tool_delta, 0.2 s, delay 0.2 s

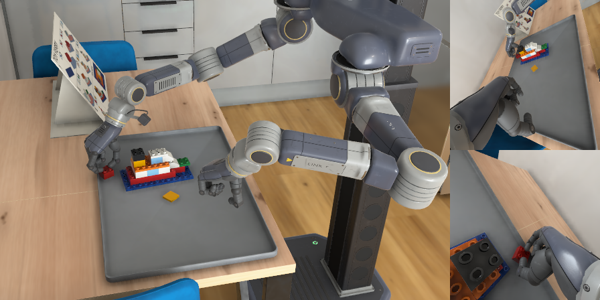R -318 886 1263, 0 100 0, -73 0 -68, 7, tips 18 30 107, 18 61 109, 6 44 68, -10 40 60, -21 40 55. L 9 765 982, 0 100 0, 76 0 -65, 26, tips 16 -19 106, 16 -75 107, 7 -43 74, -10 -40 66, -21 -40 59. Base. Camera 907, 1 54 84, 100 -2 0

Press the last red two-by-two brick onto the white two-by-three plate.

R500499496500500500493t501508495i502489494m500500495r500501497l500501497 L500500500500500500499t500500500i500500500m500500499r500500500l499500500
